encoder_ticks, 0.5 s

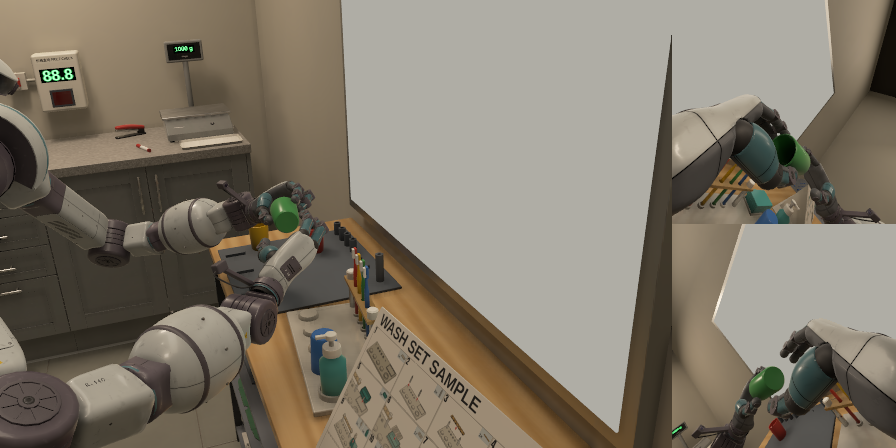R joints 83 56 -77 112 67 22 69, 689 -24 280, 0 100 0, 91 0 41, 78, tips 21 8 154, 34 107 155, 9 107 154. L joints 45 39 -20 110 130 -25 -8, 696 94 287, 0 -100 0, -90 0 -43, 52, tips 21 -20 153, 34 -92 154, 9 -93 154. Torso joints 438. Base. Camera 613 -1239 762, 14 92 -36, 98 -17 -5
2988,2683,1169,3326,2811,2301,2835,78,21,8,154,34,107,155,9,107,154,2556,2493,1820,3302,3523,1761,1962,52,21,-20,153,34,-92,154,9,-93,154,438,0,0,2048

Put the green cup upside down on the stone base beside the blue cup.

2974,2656,1195,3324,2840,2275,2796,79,22,8,154,34,107,155,9,107,154,2557,2493,1820,3301,3524,1760,1962,38,23,-34,151,33,-85,153,9,-86,153,438,0,0,2048
